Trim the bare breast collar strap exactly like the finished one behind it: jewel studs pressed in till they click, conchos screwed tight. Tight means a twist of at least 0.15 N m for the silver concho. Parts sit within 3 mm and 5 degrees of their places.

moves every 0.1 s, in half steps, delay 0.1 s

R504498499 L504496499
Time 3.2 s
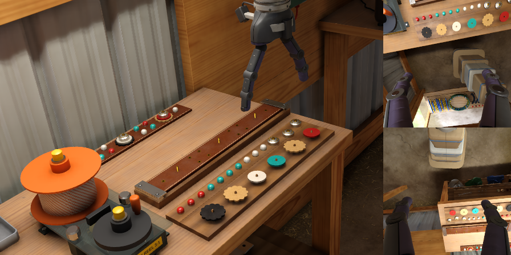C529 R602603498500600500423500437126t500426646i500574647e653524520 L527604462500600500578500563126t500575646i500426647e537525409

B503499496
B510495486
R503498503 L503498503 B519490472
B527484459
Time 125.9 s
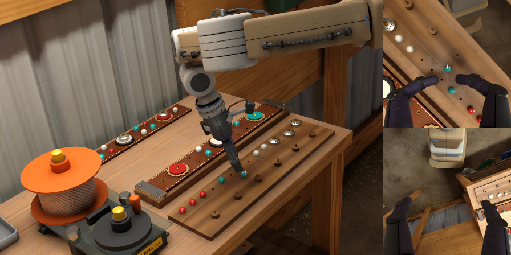C529 R617603542500600500408500462126t500426646i500574647e673524548 L508667498535594503510499401027t500522630i500478630e508577455

L500510497504500463500
L503512497504500463500e511528598
L501514499504498463500e527542622
L494508503506498468500e536554611
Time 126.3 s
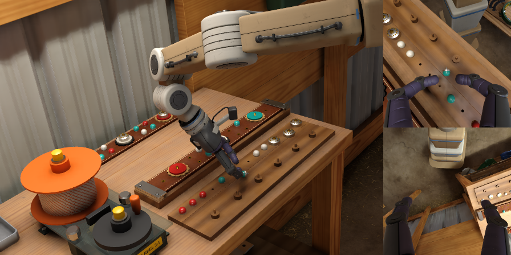C529 R617603542500600500408500462126t500426646i500574647e673524548 L509670498559580505510499401027t500522630i500478630e511583473

L497502506505500476500e526542561
L504496499502502485500
Le501506499
hold
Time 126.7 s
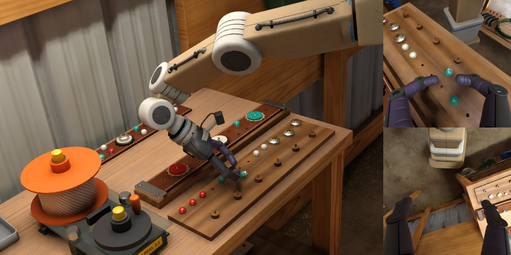C529 R617603542500600500408500462126t500426646i500574647e673524548 L508671499569572506509500400027t500522630i500478630e514588480

hold
L516506499
L526514498
L527518497
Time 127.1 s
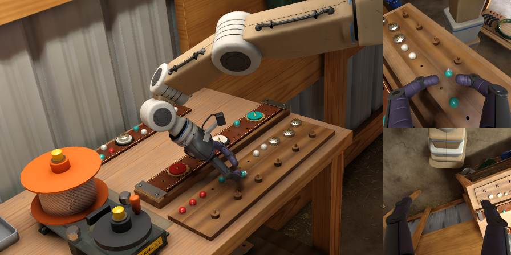C529 R617603542500600500408500462126t500426646i500574647e673524548 L510672499569572507509500400027t500522630i500478630e514588479

L524514500
L518510499
L513504499
L509500498
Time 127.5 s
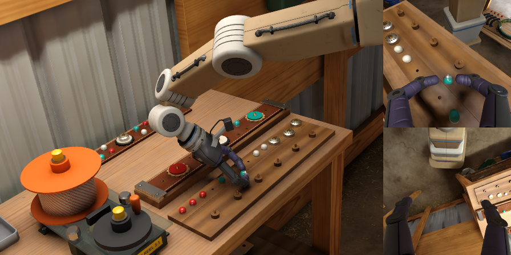C529 R617603542500600500408500462126t500426646i500574647e673524548 L513676499569572507510500400027t500522630i500478630e513589478

L507498499
hold
Lt500496500i500504500
hold
Li500504500
